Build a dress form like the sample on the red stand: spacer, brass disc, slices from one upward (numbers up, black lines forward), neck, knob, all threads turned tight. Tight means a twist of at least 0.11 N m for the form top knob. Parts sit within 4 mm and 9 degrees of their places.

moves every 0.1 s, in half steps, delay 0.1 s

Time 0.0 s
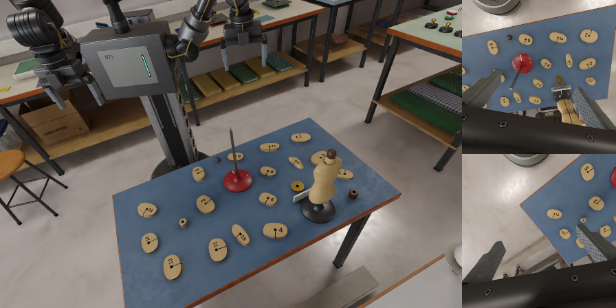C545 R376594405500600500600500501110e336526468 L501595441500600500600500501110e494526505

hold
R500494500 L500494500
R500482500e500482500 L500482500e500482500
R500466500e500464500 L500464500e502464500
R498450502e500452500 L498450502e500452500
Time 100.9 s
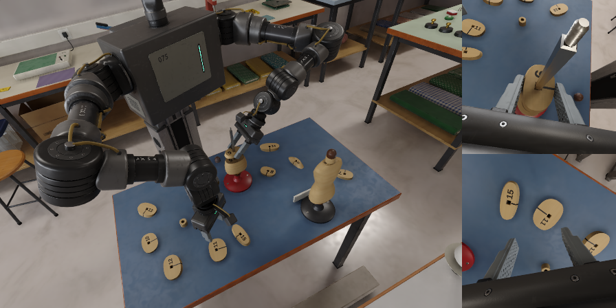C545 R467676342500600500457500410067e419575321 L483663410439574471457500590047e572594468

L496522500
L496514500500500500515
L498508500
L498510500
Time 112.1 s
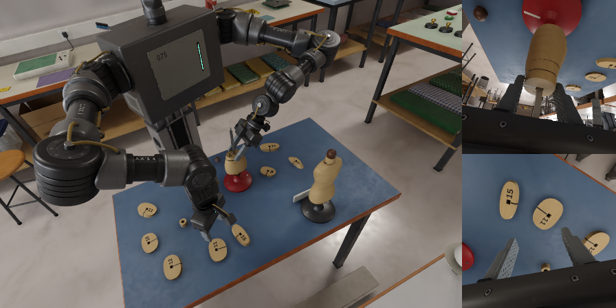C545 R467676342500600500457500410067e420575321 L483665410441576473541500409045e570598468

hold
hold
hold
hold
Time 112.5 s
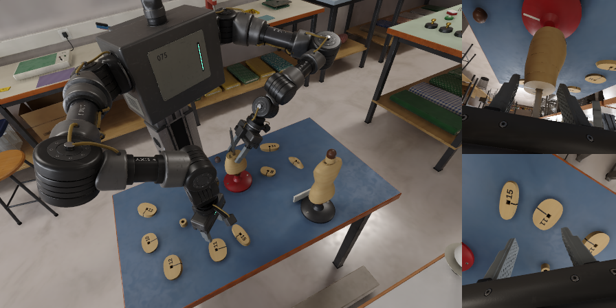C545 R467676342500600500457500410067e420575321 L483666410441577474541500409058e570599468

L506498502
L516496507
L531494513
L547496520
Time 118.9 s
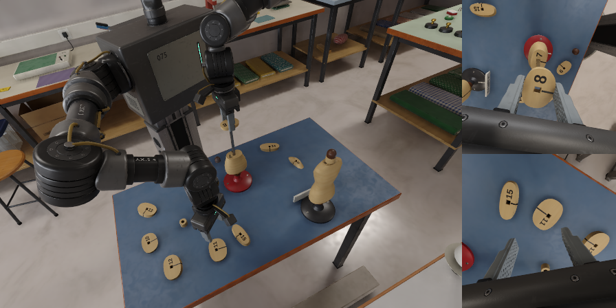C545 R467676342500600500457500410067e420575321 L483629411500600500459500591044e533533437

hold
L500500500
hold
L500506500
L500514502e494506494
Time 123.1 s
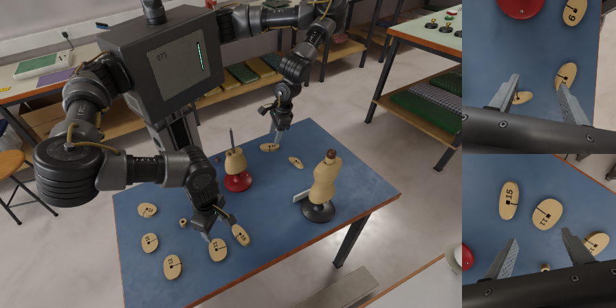C545 R467676342500600500457500410067e420575321 L526671438482598498489501599059e575573478

L543522534501530472500e493496480
L525514519501520482500
L512506509500508490500
hold
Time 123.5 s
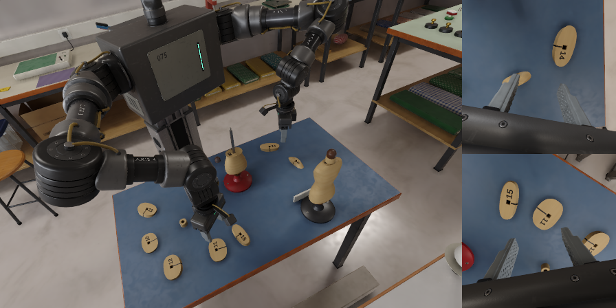C545 R467676342500600500457500410067e420575321 L535676444499600500508500600059e575573477

hold
hold
hold
hold
B499500500
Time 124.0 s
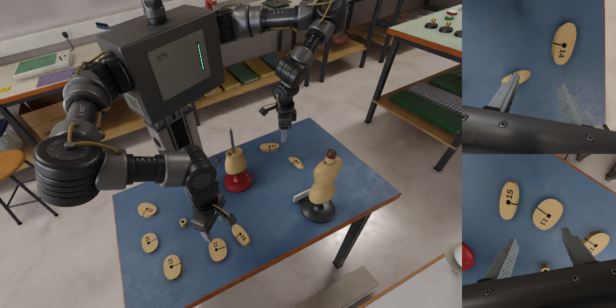C545 R467676342500600500457500410067e420575321 L535676444500600500508500600059e575573476

B491500500
B476500501
B461500501
L492494508 B452500501
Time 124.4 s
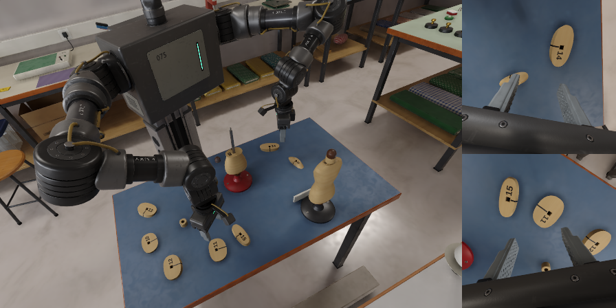C545 R465677344500600501457501410067e416575324 L533676447499600500508500600059e571573480

B449500501
B454500502
B467500502
B484500501
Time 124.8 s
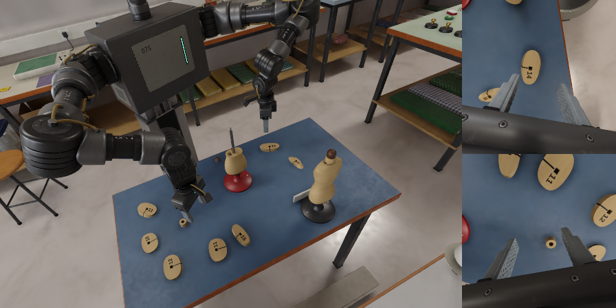C545 R449675361501600500457500410067e403575339 L517675463500600499507501600059e557573495

hold
hold
hold
hold
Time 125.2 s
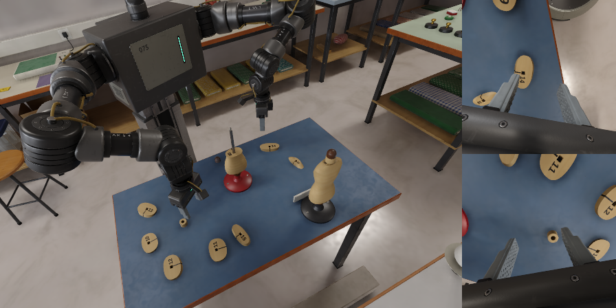C545 R448676363500600500457500410067e400575341 L515676465500600500507500600059e554573498

L488498497
L479502487
L461508470
L442510459
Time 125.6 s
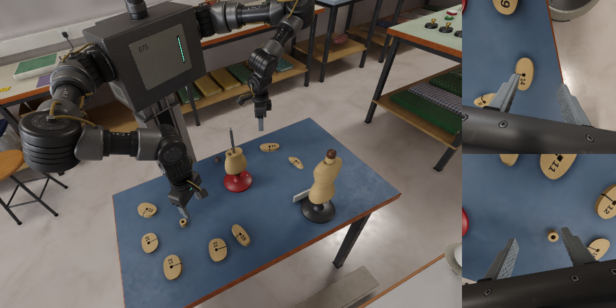C545 R448676363500600500457500410067e400575341 L513676464500600500507500600059e554573495

L420516449
L408520442500502500500
L405530438e433532381
L412538442
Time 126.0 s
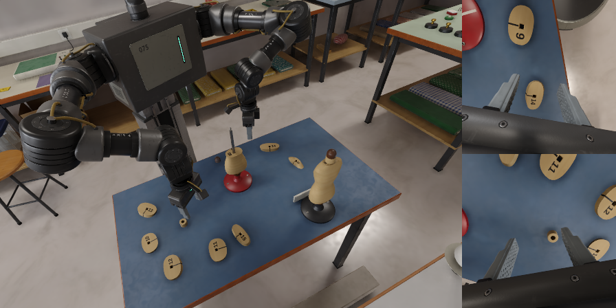C545 R448676363500600500457500410067e400575341 L498679455500600500508500600059e545578476

L432546455
L453548470
L477540485
L492528496
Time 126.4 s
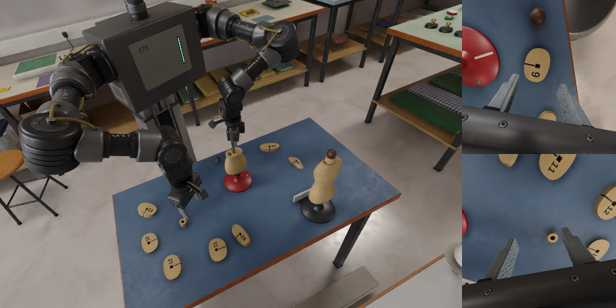C545 R448676363500600500457500410067e400575341 L483688445500600500508500600059e533586460

L500514500
hold
hold
hold
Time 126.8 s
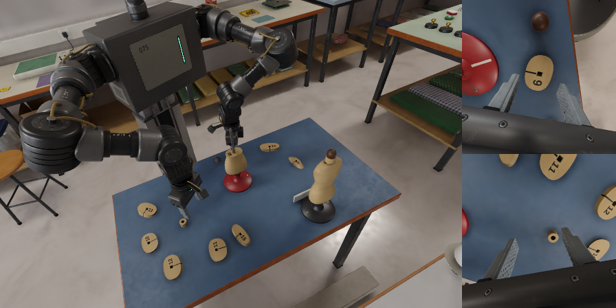C545 R448676363500600500457500410067e400575341 L482692444500600500508500600059e532590459

L500518500
L500538500500500498500
L500548500
L500544498
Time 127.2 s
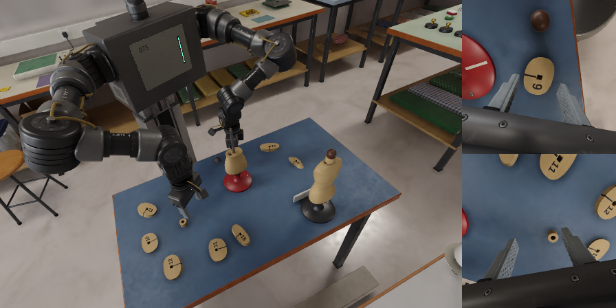C545 R448676363500600500457500410067e400575341 L482695444500600500508500600059e532593459

L502534498
L500524500
L500512502
L500504502
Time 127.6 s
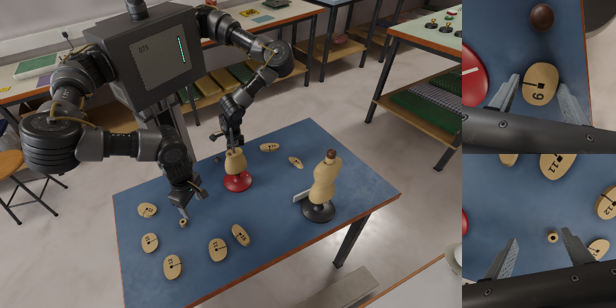C545 R448676363500600500457500410067e400575341 L482703444501600500508500600059e531599460

hold
hold
hold
L500500500500500500484
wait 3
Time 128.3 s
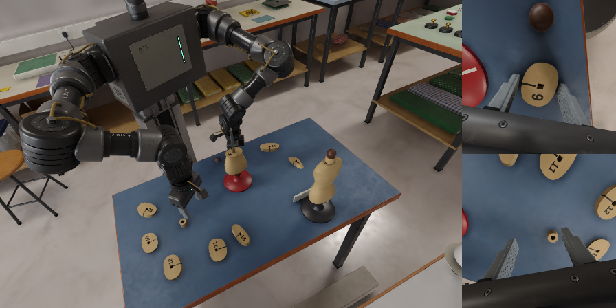C545 R448676363500600500457500410067e400575341 L483703444501600500508500600052e531600460

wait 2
L500496500
L500488500
L500476500500494500500
L500464500500484500500
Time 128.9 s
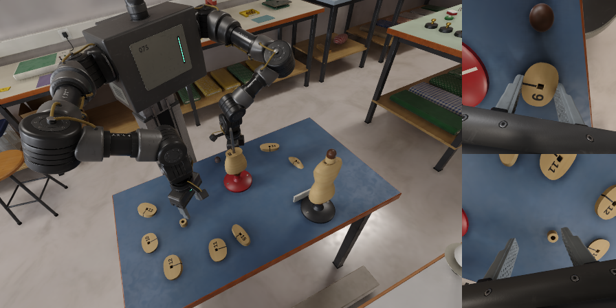C545 R448676363500600500457500410067e400575341 L483702444501600500508500600047e531599460

L500448500500466500500
L500436500500442500500e506448496
L500428498500424500500
L500426498500420500500
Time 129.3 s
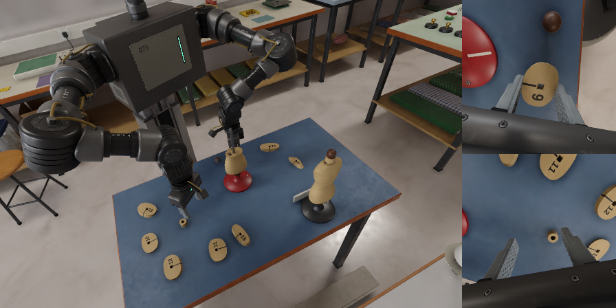C545 R448676363500600500457500410067e400575341 L483694444500600500491500600047e532592459

L500426498502418500500
L502428498502418500500
L502426498500418500500
L502426498500420500500e504432508
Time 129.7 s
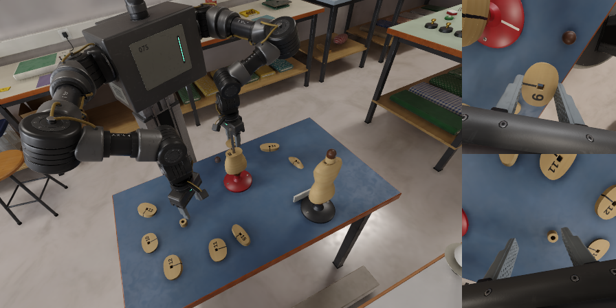C545 R448676363500600500457500410067e400575341 L483677444500600500433500574047e534580460

L502426496500418500500e498430508
L502428494500418500500
L502428492500418500500
L504428492502418500500
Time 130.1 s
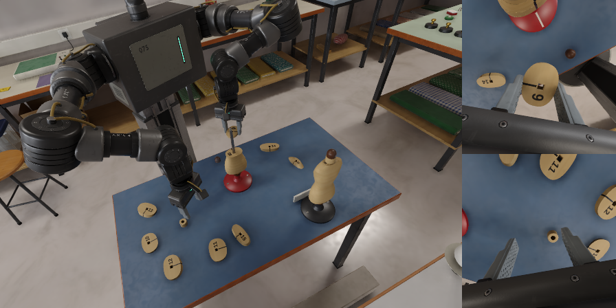C545 R448676363500600500457500410067e400575341 L483662443500600500403500526047e534567462

L506428492502418500500
L506428490500418500500
L507428488500418500500e497436524
L509430486500420500500
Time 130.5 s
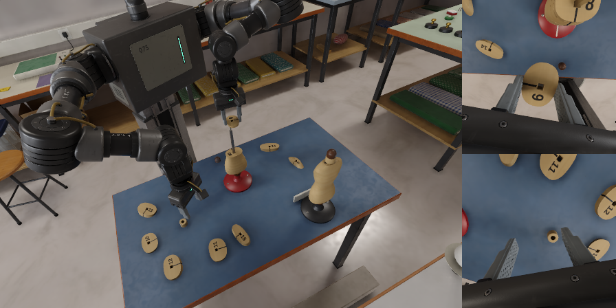C545 R448676363500600500457500410067e400575341 L484647441500600500405500469047e534554466

L509430482500420500500
L511430478500418500500e489440528
L515434475500418500500e481432527
L519438469500420500500e483444523
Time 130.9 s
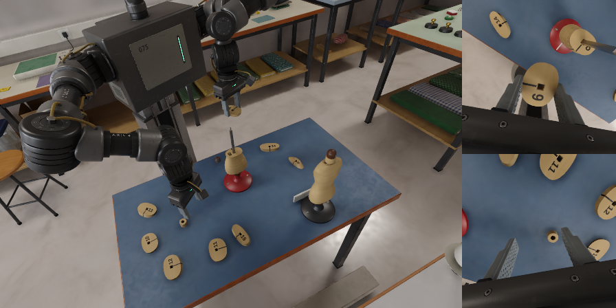C545 R448676363500600500457500410067e400575341 L486635438500600500431500427047e533542471

L524448459500418500500e487466511
L530464449500418500500e490486500
L534486443500418500500e493504486
L534510443500420500500e487504479
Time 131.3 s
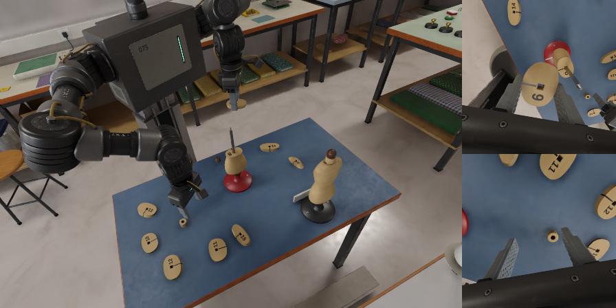C545 R448676363500600500457500410067e400575341 L491622429500600500490500400047e530534474

L530526451500432500500e487508475
L522530463500452500500e493516478
L513526477498472500500
L509520486
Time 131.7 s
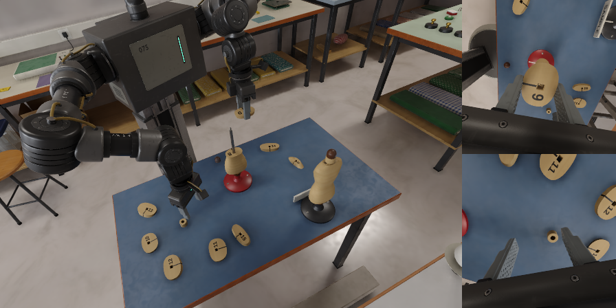C545 R448676363500600500457500410067e400575341 L497626419499600501537501407047e528536470

L506512494
hold
hold
hold
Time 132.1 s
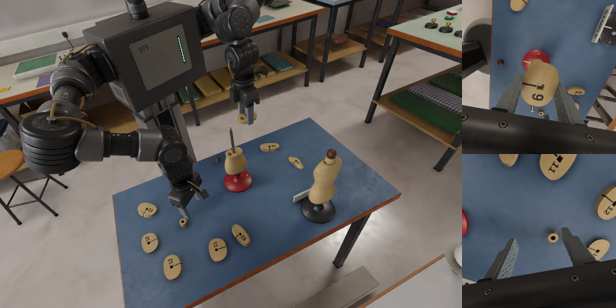C545 R448676363500600500457500410067e400575341 L498629417499600500542500409047e528539468

hold
L488496495
L474494489
L461494480
L451498476
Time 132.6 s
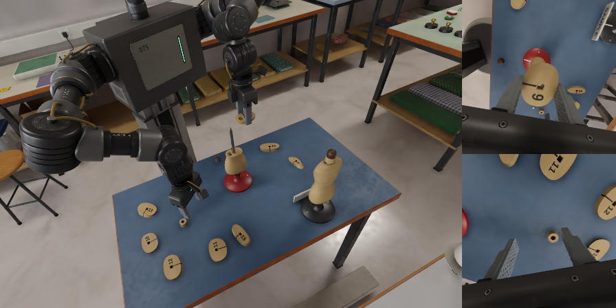C545 R448676363500600500457500410067e400575341 L496628417499600500541500409047e527538467

L449500476500500498500
L455502478
L467502485
L480506491
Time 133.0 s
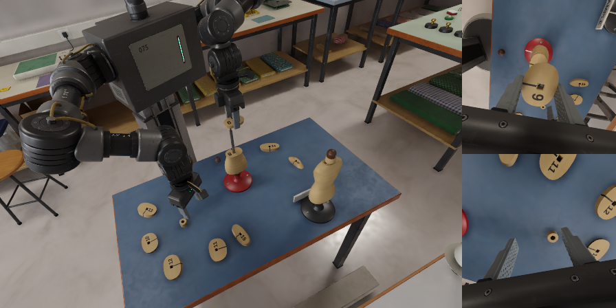C545 R448676363500600500457500410067e400575341 L486628412500600500541500409047e520539460

L492510498
L498516500
L500516500
L500516500
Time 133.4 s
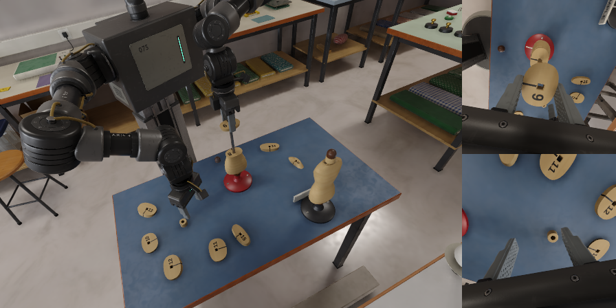C545 R448676363500600500457500410067e400575341 L483630411500600500541500409047e518540458

L498518500
L500520502
L500522502e498508494
L502524500500498504500
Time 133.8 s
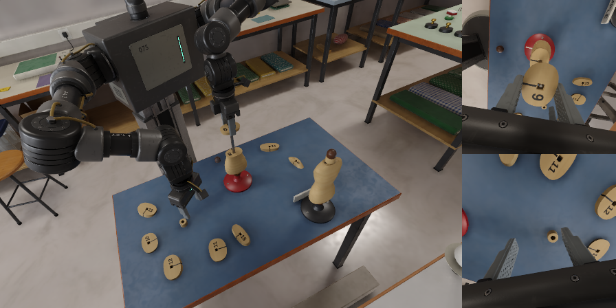C545 R448676363500600500457500410067e400575341 L483634411500600500541500409047e519543456

L500528500493500516500
L500530500487500529500
L498532500482500537500
L500532500480500539500
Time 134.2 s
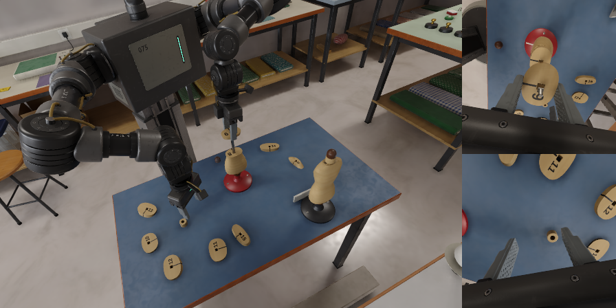C545 R448676363500600500457500410067e400575341 L483640411490599496542500409047e526549460

L500532500480500537500
L500536502482500537500
L500536502482500537500
L502534500482500535500
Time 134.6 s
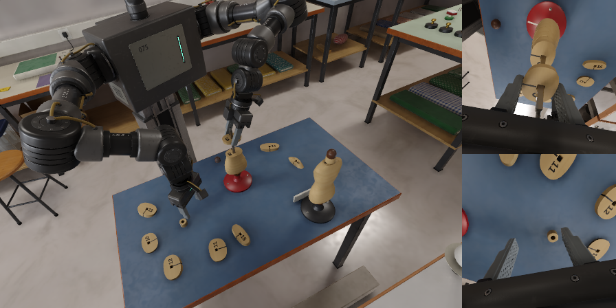C545 R448676363500600500457500410067e400575341 L483646410464592483541500409048e541564472

L502538502485500531500
L502542502489500528500e524568539
L502546502493500516500e511550520
L502542500e502532504
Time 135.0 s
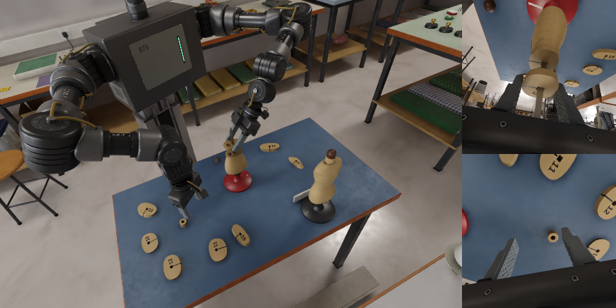C545 R448676363500600500457500410067e400575341 L482653410444579474541500409048e549579482

L502532500
L502518502500500498515
L502510502
hold
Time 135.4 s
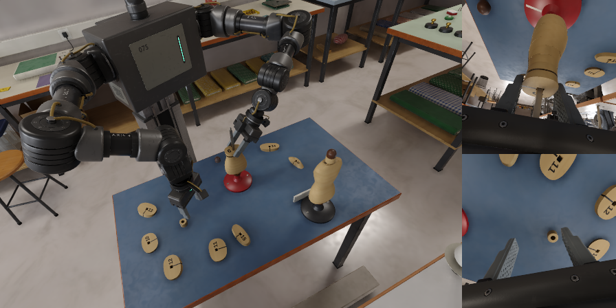C545 R448676363500600500457500410067e400575341 L482660410441576473541500409047e549585483

hold
hold
hold
hold
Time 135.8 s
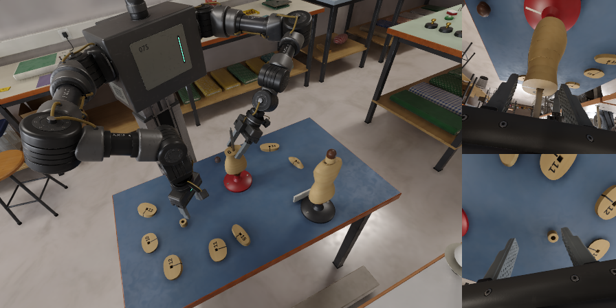C545 R448676363500600500457500410067e400575341 L483660411442577473542500409063e549585483

hold
R488500495500506500500 L510498506
R472502489498514500500 L523494515
R445504478498528500500 L547492530
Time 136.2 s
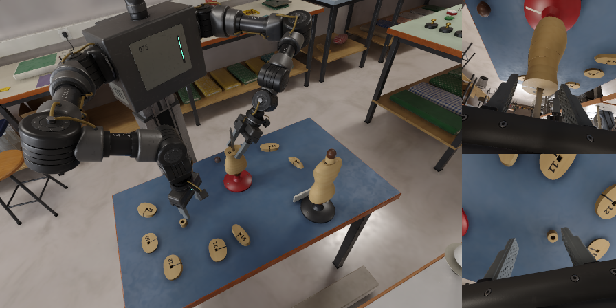C545 R447676363500600500456500410067e399575341 L483660411442577473541500409063e549585483

R421506469500540500500 L566492547502498500500
R396510458500548500500 L583502570504490494500
R378514451500548500500 L588516586509480486500e528480593
R370526448500548500500e364514492 L588532600517462473500e522474591
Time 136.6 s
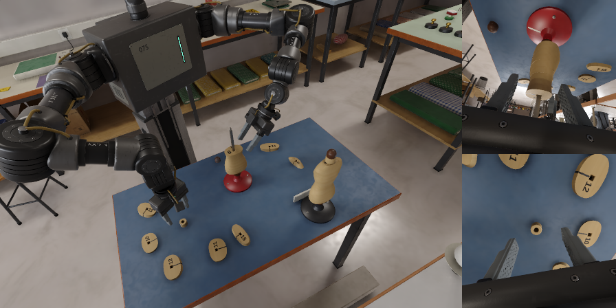C545 R433677357500600500435500424067e384576338 L496659419443578472544500410063e554583495

R380536453500546500500 L578540603528444463500
R407548464500536500500 L572546605536436461500
R435556473500522502500 L568552601542434464500
R469548485500510502500e470538505 L556548586545434468500e494480462
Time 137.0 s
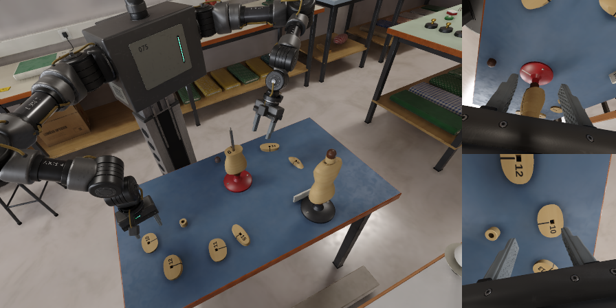C545 R409684348500600500415500448067e359581338 L513667440472592472572501430063e557578511

R490534494 L543540568547436474500
R496516498 L528526545537450482500
L517516527526468489500
R500500502 L507508516514484495500
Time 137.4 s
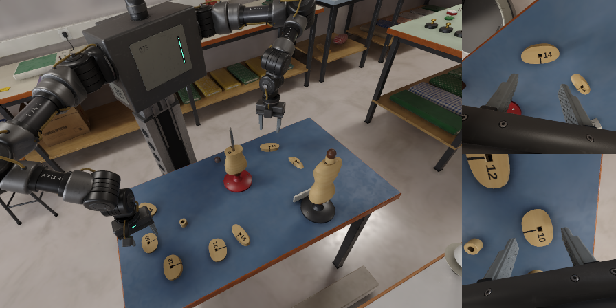C545 R404692346499600500413499452067e355586338 L522675454497600494594501467063e556576502

hold
hold
hold
hold
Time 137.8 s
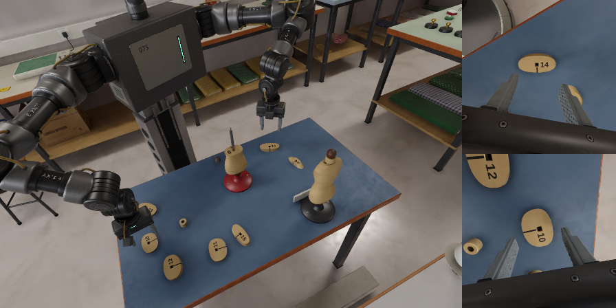C545 R404692346500600500413499452067e356587338 L523676457500600500596500473063e555576499

hold
R502518498
R506536498500500498500
R504546498
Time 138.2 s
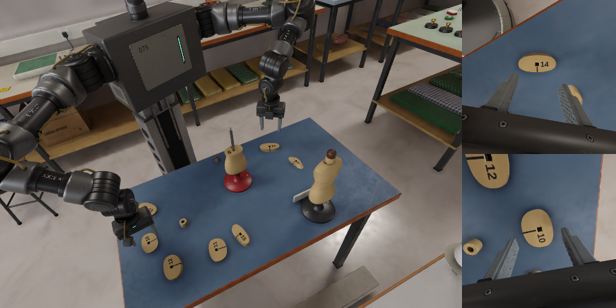C545 R404692346500600500413500451067e356587338 L523676456500600500596500473063e555576499

R504544498
R502534500
R500522500
R500510502
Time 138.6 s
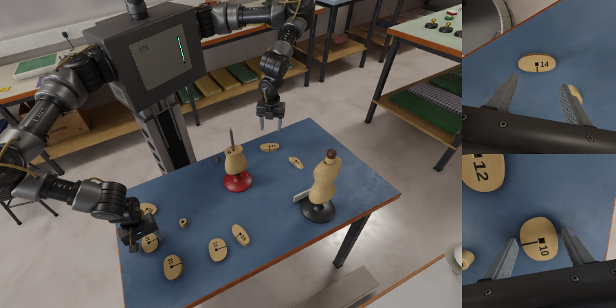C545 R405702345500600500413500451067e358593338 L523676456500600500596500473063e555576499

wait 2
R500500500
hold
R500500500500500500483 L500500500
hold
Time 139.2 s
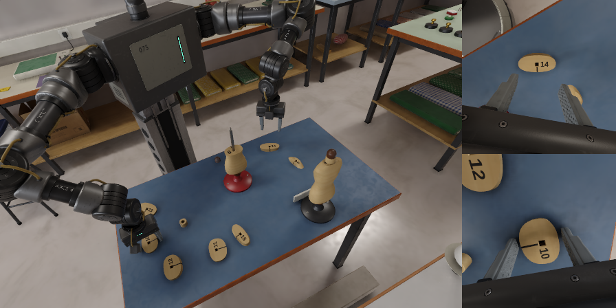C545 R405703345500600500413500451067e359593338 L523676456500600500596500473063e555576499

hold
hold
R500494500
R500482500
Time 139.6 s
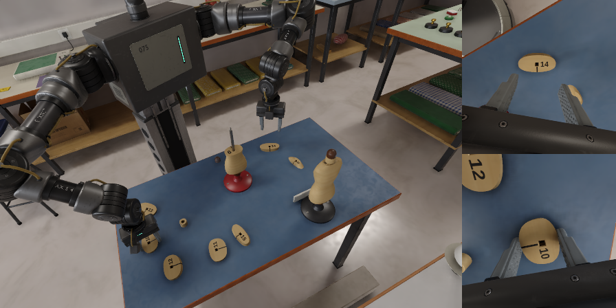C545 R405703345500600500413500451054e359593338 L523676456500600500596500473063e555576499

R504460504500496500500
R511436513500490500500
R525414523500480500500
R539398534502466500500e522440493
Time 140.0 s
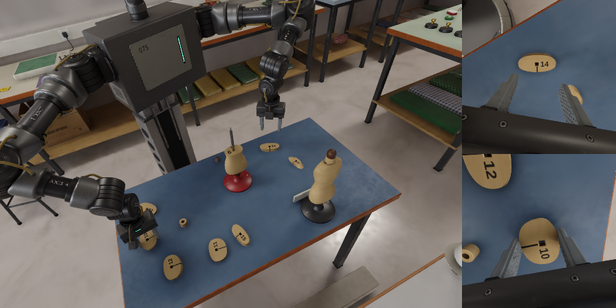C545 R406698346501600500413500450054e357589338 L523676456500600500596500473063e555576499

R550392544502454502500
R558394553500450502500
R564400559500450502500
R567404563500452502500
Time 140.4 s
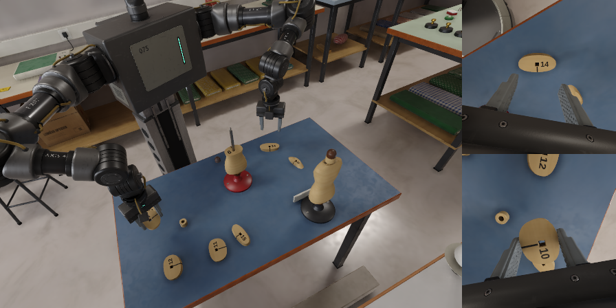C545 R416675355501600500432501427054e364577337 L523676456500600500596500473063e555576499

R571408565500452502500
R575412567502450500500e595418520
R575416569502450500500e597406532
R577420571502452500500e594414540
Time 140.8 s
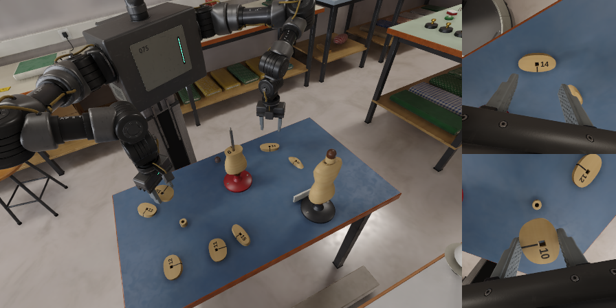C545 R430656367500600500461500408054e382563339 L523676456500600500596500473063e555576499

R579422573500452500500e592428546
R581424574500452500500e588436550
R583428574500452500500e586442556
R583434578502452500500e583448562
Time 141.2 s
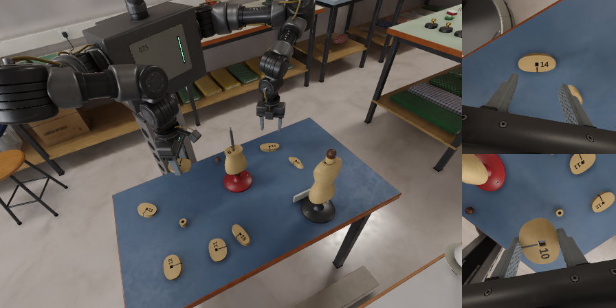C545 R446639382500600500494500400054e401547348 L523676456500600500596500473063e555576499

R585442580502452500500
R589452580500450500500
R581472574500458500500
R569492563500470498500
